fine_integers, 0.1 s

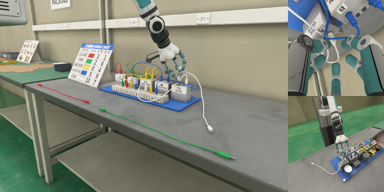R 757 -255 157, 54 -18 -82, 79 -23 57, 40, tips 0 -28 147, 27 -8 146, 16 22 146, -17 23 147, -27 -9 146. Camera -80 -672 302, 77 57 -29, 59 -80 2
75733,-25487,15686,20901,15524,4628,3953,0,-2763,14680,2690,-837,14647,1598,2188,14643,-1681,2309,14669,-2696,-895,14629

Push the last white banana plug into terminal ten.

75210,-25616,16286,20893,15957,4559,3927,0,-2824,14673,2655,-846,14648,1596,2167,14630,-1659,2242,14663,-2608,-859,14642
